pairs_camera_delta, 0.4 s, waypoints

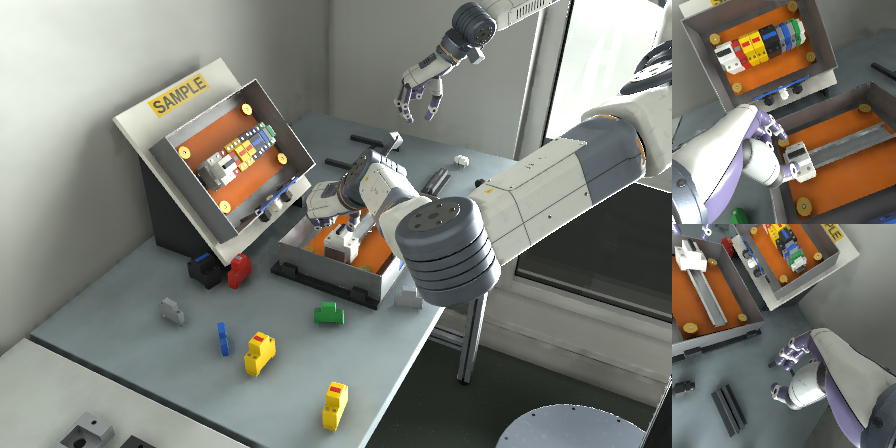R 183 -241 1455, 0 81 59, -100 5 -6, 26, tips 15 26 124, 24 67 125, 7 67 125, -10 40 66, -22 39 59. L 3 -4 1228, 13 57 81, 89 30 -35, 22, tips 16 -21 124, 15 -73 126, 6 -44 66, -10 -42 58, -22 -41 53. Base. Camera 837, 0 -81 -59

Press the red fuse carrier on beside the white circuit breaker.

R: position x=-1 y=+0 z=+1 grip=-1 thumb thumb_x=+0 thumb_y=+0 thumb_z=+0 middle middle_x=+0 middle_y=+0 middle_z=+0 ring ring_x=+0 ring_y=+0 ring_z=+0 little little_x=+0 little_y=+0 little_z=-1 | L: position x=-30 y=-5 z=-12 rotation rx=+0.4 ry=-13.8 rz=-10.9 grip=+2 thumb thumb_x=+0 thumb_y=+2 thumb_z=+0 index index_x=+0 index_y=-1 index_z=+0 middle middle_x=+0 middle_y=+0 middle_z=+8 ring ring_x=+0 ring_y=+1 ring_z=+6 little little_x=+1 little_y=+1 little_z=+4 | base forward=+0 left=+0 turn_left=+0.0
